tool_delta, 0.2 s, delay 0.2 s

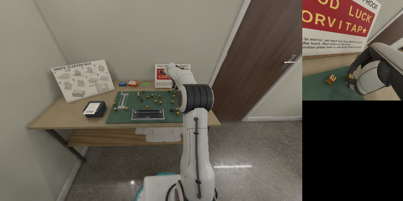R 233 545 794, 2 100 2, 72 -3 69, 0, tips 21 53 176, 29 84 177, 3 62 104, -14 57 92, -30 56 83. Base. Head -3 40. Camera 590, 0 64 77, 100 0 0

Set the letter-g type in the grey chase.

R499501498t502512497i497488496m504499492r500500494l501502494 B500500500
